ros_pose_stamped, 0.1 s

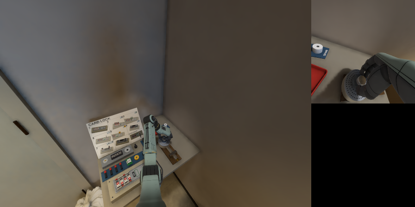R 703 -140 969, 1 0 -100, -6 -100 0, 37, tips 20 28 148, 31 84 150, 8 84 150, -13 49 79. Base. Camera 119 -8 1711, 84 -8 -54, -10 -100 0
pose: {position: {x: 0.7028, y: -0.1396, z: 0.9691}, orientation: {x: -0.999, y: 0.033, z: -0.003, w: 0.002}}
gripper: {position: 0.0369}
thumb: {thumb_x: 0.0196, thumb_y: 0.0281, thumb_z: 0.1484}
index: {index_x: 0.0310, index_y: 0.0843, index_z: 0.1496}
middle: {middle_x: 0.0082, middle_y: 0.0840, middle_z: 0.1498}
ring: {ring_x: -0.0133, ring_y: 0.0487, ring_z: 0.0794}
base: {forward: 0.0000, left: 0.0000, turn_left: 0.000}

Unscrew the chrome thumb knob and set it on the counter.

pose: {position: {x: 0.7021, y: -0.1390, z: 0.9698}, orientation: {x: -0.999, y: 0.043, z: 0.002, w: 0.001}}
gripper: {position: 0.0372}
thumb: {thumb_x: 0.0198, thumb_y: 0.0286, thumb_z: 0.1484}
middle: {middle_x: 0.0082, middle_y: 0.0837, middle_z: 0.1497}
ring: {ring_x: -0.0134, ring_y: 0.0488, ring_z: 0.0788}
